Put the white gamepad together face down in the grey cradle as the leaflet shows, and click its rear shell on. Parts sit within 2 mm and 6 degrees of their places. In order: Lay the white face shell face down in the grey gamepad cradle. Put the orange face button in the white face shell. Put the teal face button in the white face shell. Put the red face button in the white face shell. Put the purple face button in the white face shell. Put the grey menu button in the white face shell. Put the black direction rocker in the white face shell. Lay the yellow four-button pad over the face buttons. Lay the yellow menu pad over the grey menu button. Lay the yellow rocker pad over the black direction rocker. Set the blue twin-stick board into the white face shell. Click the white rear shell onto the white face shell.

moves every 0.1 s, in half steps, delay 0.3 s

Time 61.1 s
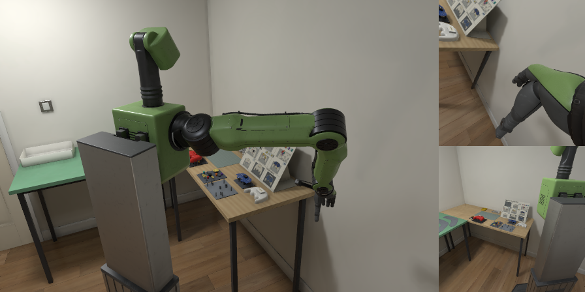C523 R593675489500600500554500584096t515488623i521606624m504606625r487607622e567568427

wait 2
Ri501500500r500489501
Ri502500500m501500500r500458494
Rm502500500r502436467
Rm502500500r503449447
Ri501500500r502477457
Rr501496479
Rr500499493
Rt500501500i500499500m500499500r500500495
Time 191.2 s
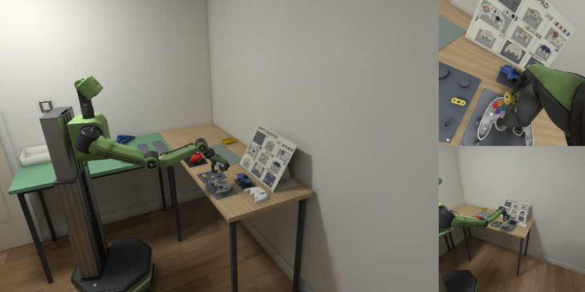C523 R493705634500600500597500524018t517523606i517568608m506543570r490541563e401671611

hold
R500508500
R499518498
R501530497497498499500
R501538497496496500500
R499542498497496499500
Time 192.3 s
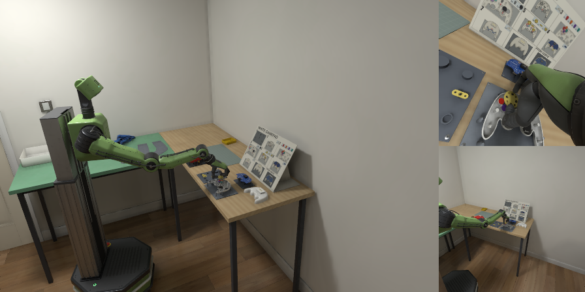C523 R494715634500600498596500527018t517523606i517568608m506543570r490541563e400673611

R500500500
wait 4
R499502503500498500500
R499506503
R500508500
R500510500500500500500
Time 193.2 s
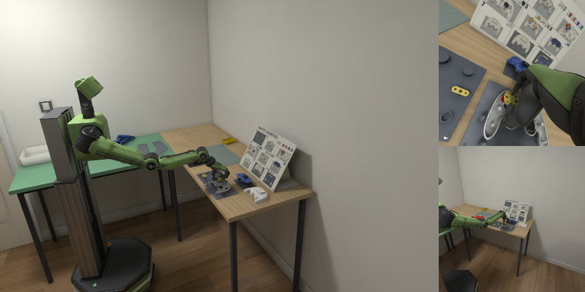C523 R494718634500600498596500527018t517523606i517568608m506543570r490541563e399674611

R500508500
hold
R500502500
hold
hold
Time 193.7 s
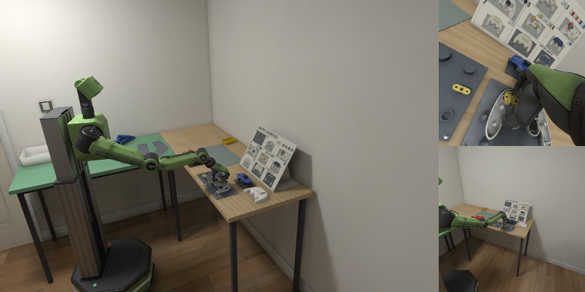C523 R494720634501600497596500527018t517523606i517568608m506543570r490541563e399674611

Ri500499499
Rt500500501i500499500
Rt500498500i500502500
Rt500497500i500503500
Rt499495500i499505500
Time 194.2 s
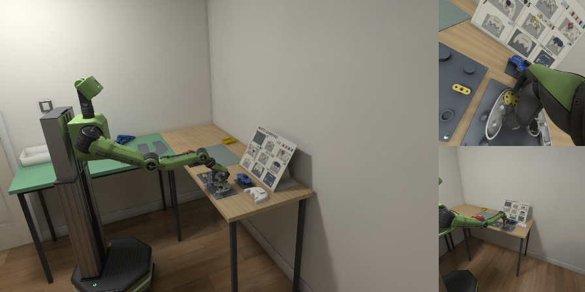C523 R494720634501600497596500527018t517523606i517568608m506543570r490541563e399674611

Rt498495501i499506500m500500501r500500501
Rt497495501m500500503r500499502
Rt500499500
Rt501501500m500500503r500499502
hold
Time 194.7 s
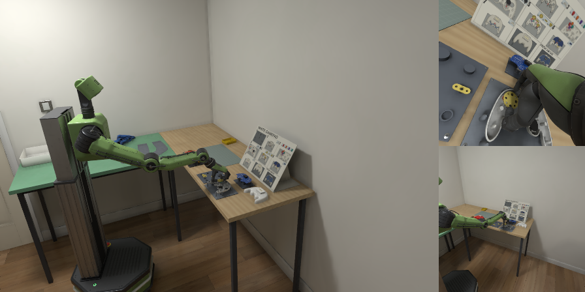C523 R494720634501600497596500527026t516517607i516574608m506543570r490541563e399674611

hold
R498490501t501505500i501496500
R497480503t501510500i501492500
R491478516500496500500t500502499i500498499m500500499r500500499
R482478530501492502500t500500499i500497500m500501500r500500501
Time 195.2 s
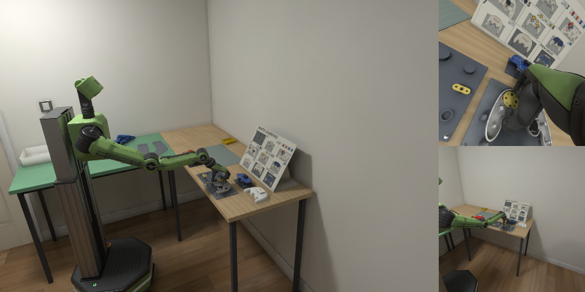C523 R494720634501600497596500527027t516518607i516575608m506543574r490540566e399674611

R472480545503490501500t501505499i501495500
R465482556503488501500t500498500i501497500r500501500
R462484559503486501500t500501500i500497500m500500501r500501500
R465486556503486501500t500503500i500498500
R471488547500486500500t501504500i500498500
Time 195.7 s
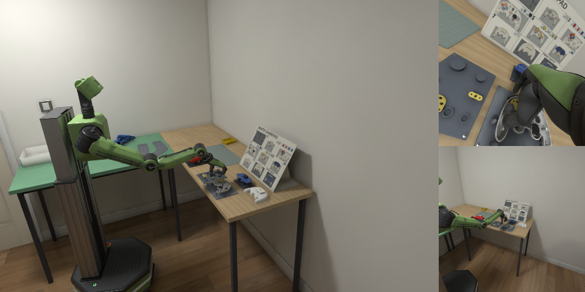C523 R489714642500600499594500533016t517525606i517567608m506544574r490540566e397676614

R474490540500488500500t501504500r500499500
R481492529500490500500t500500499i500498499m500500499r500499499
R489496521500494500500t500502500i500499500m500500499r500499500
R495498510t499500500i500498500r500500499
Ri500499500m500500498r500501498
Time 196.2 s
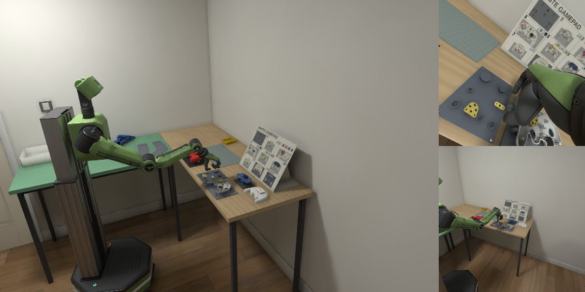C523 R481711654500600500589500545012t518528606i518565608m506544574r490540566e393680621

R498500501500500500500t500501500i500501500m500500501r500500501
Rr500500501
R500502500t501501500
R500508500
R500518500
R500532500500502500500
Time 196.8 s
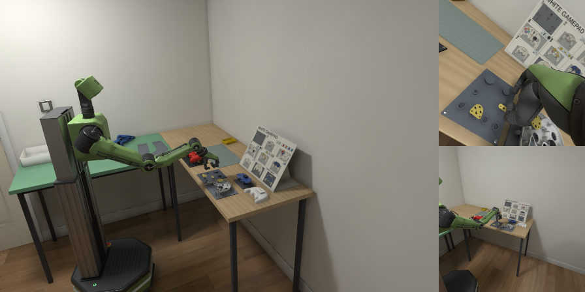C523 R480710656500600500588500547010t517529606i518565608m506543574r490540566e392680622

R500540500
R500542500500502500500
R500540500500502500500
R500532500500502500500
R500522500500502500500
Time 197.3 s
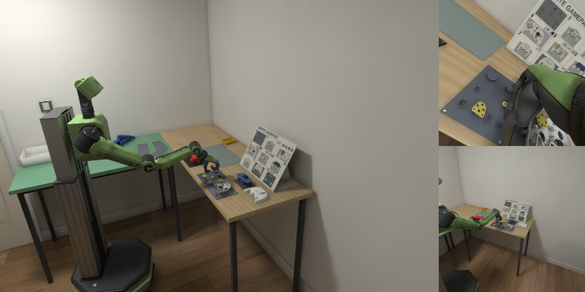C523 R480717656500600500589500546010t518529606i518565608m506544574r490540566e391682622

R500514500
R500512500
hold
hold
hold
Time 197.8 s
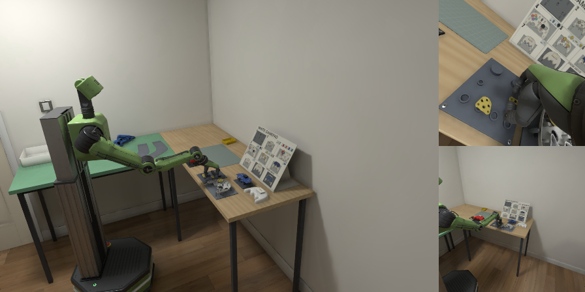C523 R480724656500600501589500545010t518529606i518565608m506544574r490540566e390683621

R501498497
R501496497
hold
hold
R500500500
hold
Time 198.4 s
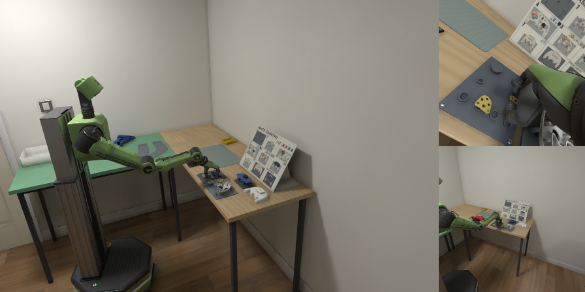C523 R480725656500600501589500545010t518529606i518565608m506544574r490540566e390683621

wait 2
Rt500505500i501495500
hold
Ri501495500
Ri500495500
Ri500495500
Rt500501500i500495500
Rt500502500i501495500
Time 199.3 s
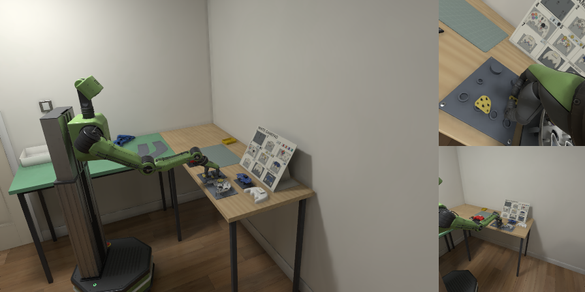C523 R480725656500600501589500545003t518534606i519560608m506544574r490540566e390683621

Rt500501500i500497500
Rt500500499i500499499m500500499r500500499
Rt500501498m500500498r500500498
Rt500503499i500498499m500500497
Rt500503499r500500498
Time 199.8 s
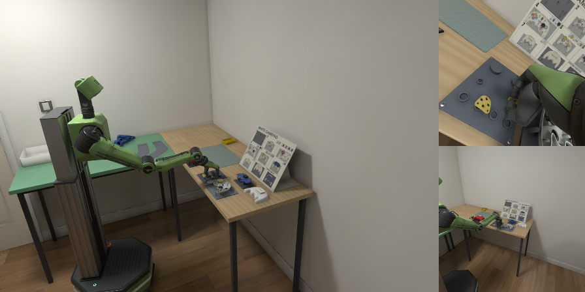C523 R480725656500600501589500545000t518534607i519555609m506544574r490540566e390683621

Rm500500498
hold
hold
R500488500
R500476500503502501500
